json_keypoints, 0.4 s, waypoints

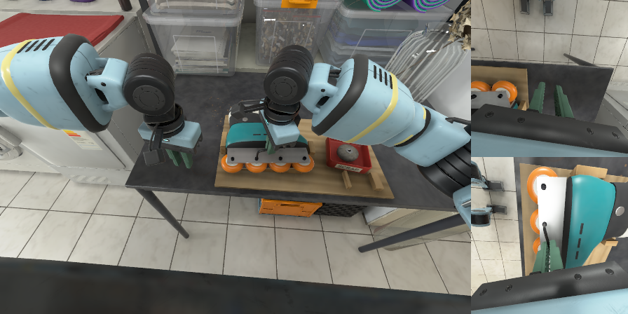R 519 -65 831, 7 -2 -100, 95 30 6, 4. L 460 152 833, -1 -1 -100, 17 98 -1, 20. Base. Camera 215 5 1207, 58 4 -81, 7 -100 0
{"right": {"points": [511.2, -63.4, 950.8, 507.9, -69.0, 830.4, 530.7, -61.7, 831.8]}, "left": {"points": [460.9, 152.8, 952.6, 463.4, 171.5, 832.4, 456.5, 132.4, 832.7]}, "base": [0.0, 0.0, 0.000]}

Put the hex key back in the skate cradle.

{"right": {"points": [501.3, -64.4, 950.9, 497.4, -67.2, 830.6, 517.5, -68.0, 831.7]}, "left": {"points": [460.7, 152.7, 952.7, 463.2, 171.4, 832.5, 456.3, 132.3, 832.9]}, "base": [-0.1, -0.2, 0.000]}
